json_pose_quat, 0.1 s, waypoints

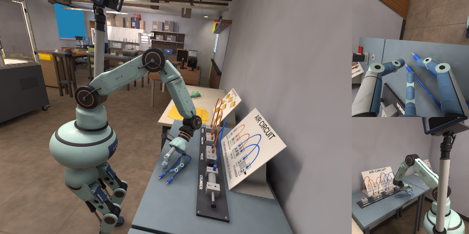R 383 -231 48, -44 -62 -65, 39 52 -76, 30, tips 0 -23 147, 20 12 147, -20 11 147. Base. Camera 351 -835 572, 7 91 -41, 99 -3 10
{"arm": {"position": [0.383, -0.231, 0.048], "rotation": [0.123, -0.282, -0.863, 0.400], "gripper": 0.030, "thumb": [0.000, -0.023, 0.147], "index": [0.020, 0.012, 0.147], "middle": [-0.020, 0.011, 0.147]}, "base": [0.000, 0.000, 0.000]}

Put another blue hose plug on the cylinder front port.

{"arm": {"position": [0.388, -0.238, 0.044], "gripper": 0.025, "thumb": [0.000, -0.020, 0.147], "index": [0.016, 0.010, 0.147], "middle": [-0.017, 0.009, 0.147]}}
